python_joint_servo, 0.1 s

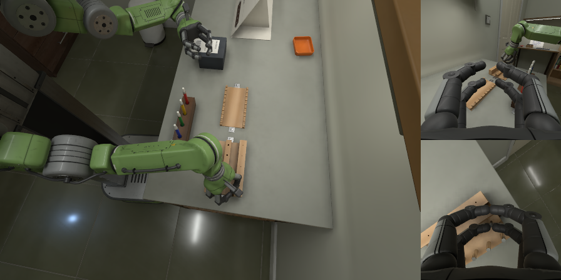R joints -5 -1 38 61 136 99 -77, 580 -211 49, 27 -21 -94, -62 -78 0, 0, tips 18 -8 130, 18 5 130, -18 9 131, -18 -9 131. L joints 45 -15 57 33 135 -132 34, 477 251 190, 49 -87 0, -87 -49 0, 18, tips 18 17 147, 18 -17 147, -18 -17 147, -18 17 146. Torso joints 778. Base. Camera 561 -295 716, -7 37 -93, 100 6 -5
right.servo_j([-0.091, -0.021, 0.655, 1.068, 2.371, 1.734, -1.342])
right.gripper.move(0.000)
right.move_thumb(0.018, -0.008, 0.130)
right.move_index(0.018, 0.005, 0.130)
right.move_middle(-0.018, 0.009, 0.131)
right.move_ring(-0.018, -0.009, 0.131)
left.servo_j([0.785, -0.258, 0.994, 0.584, 2.354, -2.312, 0.592])
left.gripper.move(0.018)
left.move_thumb(0.018, 0.017, 0.147)
left.move_index(0.018, -0.017, 0.147)
left.move_middle(-0.018, -0.017, 0.147)
left.move_ring(-0.018, 0.017, 0.146)
torso.move(0.778)
base.move(0.000, 0.000, 0.000)

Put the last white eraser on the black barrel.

right.servo_j([-0.108, -0.062, 0.768, 1.114, 2.291, 1.898, -1.431])
right.move_thumb(0.018, -0.006, 0.129)
right.move_index(0.018, 0.002, 0.129)
right.move_middle(-0.018, 0.004, 0.129)
right.move_ring(-0.018, -0.003, 0.128)
left.gripper.move(0.017)
left.move_index(0.018, -0.016, 0.147)
